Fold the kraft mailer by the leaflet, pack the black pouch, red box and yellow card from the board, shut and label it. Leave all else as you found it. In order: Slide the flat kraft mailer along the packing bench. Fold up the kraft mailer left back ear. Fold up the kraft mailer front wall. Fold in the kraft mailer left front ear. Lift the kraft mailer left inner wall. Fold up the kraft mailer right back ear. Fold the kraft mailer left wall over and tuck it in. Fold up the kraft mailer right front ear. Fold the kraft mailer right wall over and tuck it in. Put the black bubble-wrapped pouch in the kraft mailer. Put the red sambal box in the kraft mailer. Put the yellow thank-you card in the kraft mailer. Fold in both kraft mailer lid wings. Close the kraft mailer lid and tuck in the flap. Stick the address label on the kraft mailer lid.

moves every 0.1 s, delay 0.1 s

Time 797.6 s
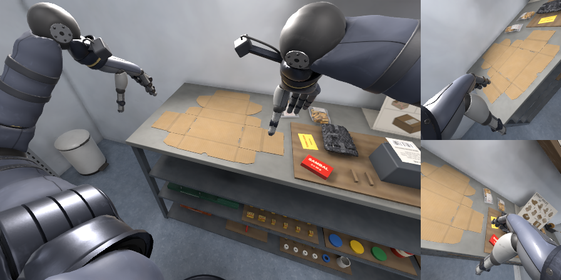C543 R543561336500600500556500583096t515488623i521606624m504606625r487607622l472604602e592523266 L444563363500600500444500417096t515512623i521394624m504394625r487393622l472396602e385568306 E534543

hold
R500498500 L500498500
R500495500e500495500 L500495500e500495500
R500490500e500490500 L500490500e500490500
R500485499e500485500 L500485499e500485499
R500481499e500481500 L500481499e500481500
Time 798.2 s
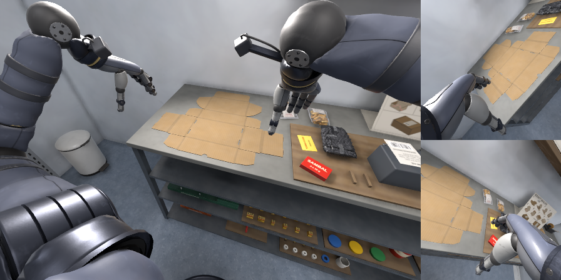C543 R543560336500600500556500583096t515488623i521606624m504606625r487607622l472604602e592524266 L444562363500600500444500417096t515512623i521394624m504394625r487393622l472396602e385568306 E534543

R500477500e500478500 L500477500e500478501
R501473500e499476499 L500473500e501475502
R500476500e500478499 L501476500e500477502
R500480500e500481500 L501480499e500480501
R500482500e500482500 L500482499e500482500
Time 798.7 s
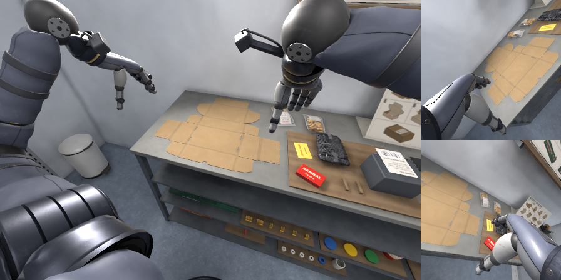C543 R542559336500600500556500583096t515488623i521606624m504606625r487607622l472604602e592523266 L444561363500600500444500417096t515512623i521394624m504394625r487393622l472396602e385568307 E534543

R500482500e500482500 L500482500e500483500
R500483499e501482500 L500482500e500482500
R500481499e501481500 L500480500e500480500
R501481500e500480500 L500481500e500481499
R500480500e500480500 L500480500e500480500
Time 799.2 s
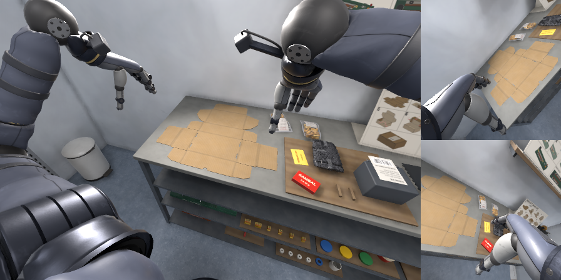C543 R543559336500600500556500583096t515488623i521606624m504606625r487607622l472604602e592523266 L444561363500600500444500417096t515512623i521394624m504394625r487393622l472396602e385568307 E534543

R500480500e500480500 L500481500e500480500
R500479500e500480500 L500480499e500480500
R500481500e500481500 L500480499e500481500
R500481499e500481500 L500480500e500480500
R500480499e500480500 L500480500e500480500
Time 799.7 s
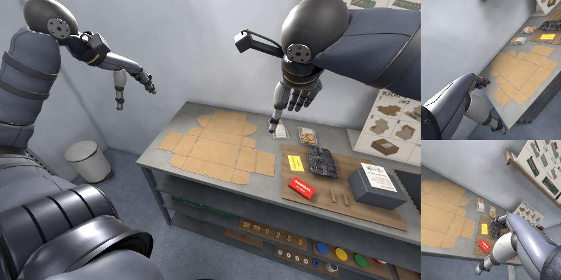C543 R543559336500600500556500583096t515488623i521606624m504606625r487607622l472604602e592523266 L444561363500600500444500417096t515512623i521394624m504394625r487393622l472396602e385568307 E534543

R500480500e500480500 L500480500e500480500
R500481500e500481500 L500481499e500481500
R500481500e500481500 L501481500e500481500
R501480500e500480500 L501480500e500480500
R501481500e501480500 L500480500e500481500
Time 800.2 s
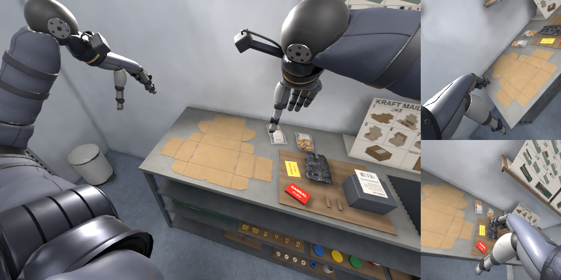C543 R542559336500600500556500583096t515488623i521606624m504606625r487607622l472604602e592523266 L444561363500600500444500417096t515512623i521394624m504394625r487393622l472396602e385568307 E534543

R500481499e501481500 L500481499e500481499
R500483499e501482501 L500484499e499482498
R500488500e501485501 L500488500e499486498
R500493500e500491500 L500493500e500492499
hold
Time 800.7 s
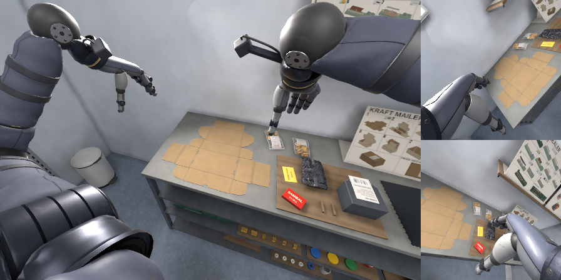C543 R543561336500600500556500583096t515488623i521606624m504606625r487607622l472604602e592524266 L444563363500600500444500417096t515512623i521394624m504394625r487393622l472396602e385569306 E534543

hold
hold
hold
hold
B496500499
B488500497
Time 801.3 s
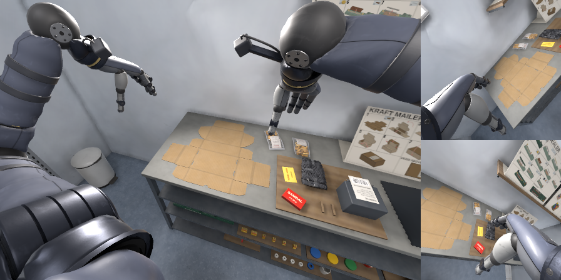C543 R542560336500600500556500583096t515488623i521606624m504606625r487607622l472604602e592523265 L444563363500600500444500417096t515512623i521394624m504394625r487393622l472396602e384568306 E534543

B478500493
B468500490
B458500488
B450501486
B444501483
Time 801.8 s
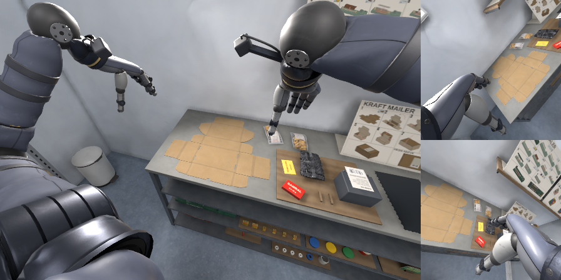C543 R542561336500600500556500583096t515488623i521606624m504606625r487607622l472604602e590523262 L444563363500600500444500417096t515512623i521394624m504394625r487393622l472396602e383568304 E534543

B439501482
B436501482
L499499499 B434501481
B434501482
B436501482
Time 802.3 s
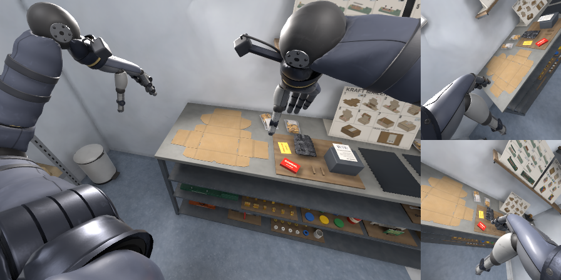C543 R542560336500600500556500583096t515488623i521606624m504606625r487607622l472604602e592523266 L444563363500600500444500417096t515512623i521394624m504394625r487393622l472396602e384568306 E534543

B441501483
B446501484
B453501487
B461501489
B470500493
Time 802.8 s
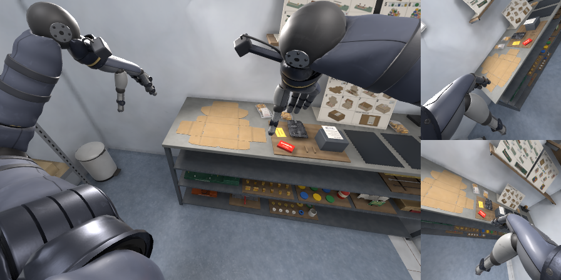C543 R543560336500600500556500583096t515488623i521606624m504606625r487607622l472604602e592523266 L444562363500600500444500417096t515512623i521394624m504394625r487393622l472396602e385568307 E534543

B481500496
B492500498
B499500504
R503502504 B501500514
B502500527
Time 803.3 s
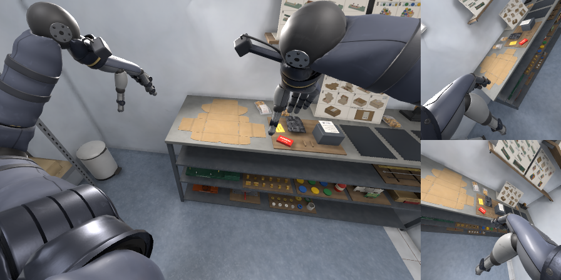C543 R543560336500600500556500583096t515488623i521606624m504606625r487607622l472604602e592523266 L444562363500600500444500417096t515512623i521394624m504394625r487393622l472396602e385568307 E534543

L497500498 B502500540
R496498498 B503500551
L497500499 B503500559
R499500501 L499500501 B504500566
B504501571
